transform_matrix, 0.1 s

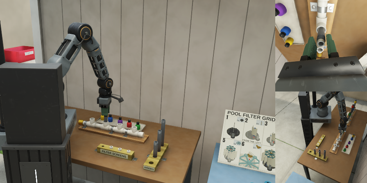R 309 -255 135, 0 0 -100, -98 17 0, 28. Base. Camera -1204 -368 774, 95 -5 -31, -4 -100 3
matrix: -0.173 -0.985 0.002 0.309 -0.985 0.173 -0.004 -0.255 0.003 -0.002 -1.000 0.135; gripper: 0.028
base: 0.000 0.000 0.000

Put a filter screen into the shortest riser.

matrix: -0.172 -0.985 0.002 0.309 -0.985 0.172 -0.004 -0.255 0.004 -0.003 -1.000 0.134; gripper: 0.030
